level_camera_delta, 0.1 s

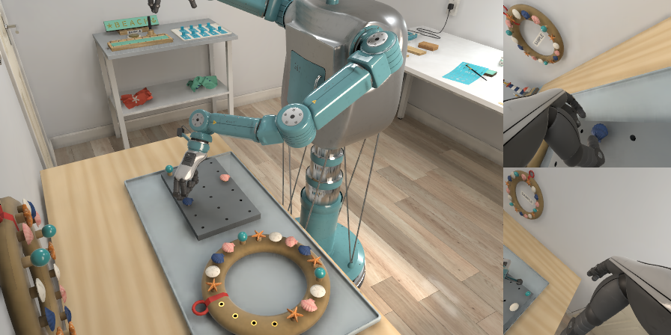R -225 285 1232, 0 100 0, -89 0 -45, 96, tips 15 -12 123, 21 106 124, 4 106 125. L -192 755 941, -1 100 -1, 37 2 93, 25, tips 17 -19 107, 16 -74 108, 6 -44 75. Base. Camera 820, 0 57 82, 100 0 0

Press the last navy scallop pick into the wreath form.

R500500500 L500513499500500500501t500500500i500500500m500500500
